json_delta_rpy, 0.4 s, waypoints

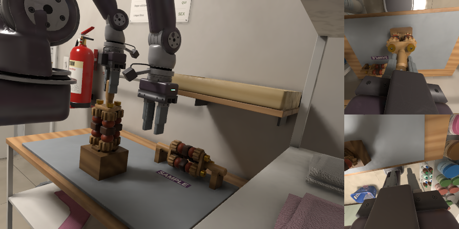R 332 -232 252, 0 0 -100, 0 -100 0, 31. L 383 29 313, 0 0 -100, 23 97 0, 29. Base. Camera -109 -620 405, 78 59 -19, 62 -77 14

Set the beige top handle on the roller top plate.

{"right": {"position": {"x": 0.3, "y": 0.2, "z": 0.0}}, "left": {"position": {"x": 0.1, "y": 0.0, "z": -0.6}, "rotation": {"roll": 0.0, "pitch": 0.1, "yaw": 2.4}, "grip": 0.47}, "base": {"forward": -0.1, "left": 0.1, "turn_left": 0.0}}
